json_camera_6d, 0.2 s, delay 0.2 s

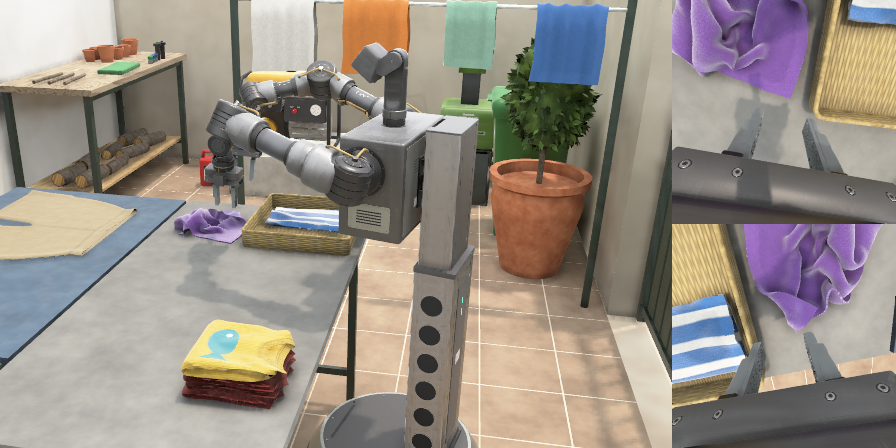R -318 -166 2459, -10 95 31, -99 -14 9, 47. L -347 -69 2267, -2 87 49, 96 16 -24, 47. Base. Camera 923, 1 -93 -37
{"right": {"position": [-0.318, -0.166, 2.459], "rotation": [-0.126, 0.293, -0.948, -0.987, -0.136, 0.089], "gripper": 0.047}, "left": {"position": [-0.347, -0.069, 2.267], "rotation": [0.288, -0.467, 0.836, 0.957, 0.159, -0.240], "gripper": 0.047}, "base": [0.000, 0.000, 0.000]}

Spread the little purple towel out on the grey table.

{"right": {"position": [-0.321, -0.171, 2.474], "rotation": [-0.085, 0.304, -0.949, -0.992, -0.117, 0.051], "gripper": 0.047}, "left": {"position": [-0.344, -0.072, 2.281], "rotation": [0.262, -0.478, 0.838, 0.965, 0.149, -0.217], "gripper": 0.047}, "base": [0.000, 0.000, 0.000]}
